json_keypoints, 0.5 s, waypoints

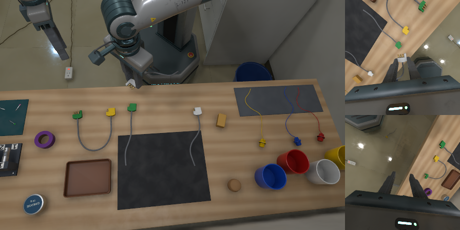R 681 109 922, 11 20 -97, 44 87 23, 50. L 606 370 929, -1 -1 -100, 3 -100 1, 31. Camera 820 653 1513, -33 -18 -93, -64 76 8
{"right": {"points": [667.8, 84.6, 1039.1, 665.6, 78.7, 914.3, 696.1, 139.6, 930.5]}, "left": {"points": [607.5, 370.5, 1049.4, 606.9, 344.2, 929.6, 605.2, 395.2, 929.3]}}

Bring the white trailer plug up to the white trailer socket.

{"right": {"points": [615.8, 158.9, 1021.5, 615.0, 199.9, 903.4, 672.0, 227.4, 933.4]}, "left": {"points": [607.1, 412.4, 1049.1, 611.2, 403.0, 929.1, 598.7, 418.6, 929.1]}}
